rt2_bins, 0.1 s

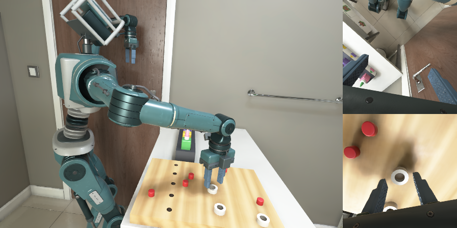R 364 -557 72, 0 0 -100, 100 3 0, 47. L 266 147 427, 0 0 -100, 0 100 0, 110. Base. Camera -46 -980 479, 45 84 -29, 89 -45 7

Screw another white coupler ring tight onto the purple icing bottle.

0 128 128 125 128 128 128 145 128 128 128 128 128 128 0 128 128 128
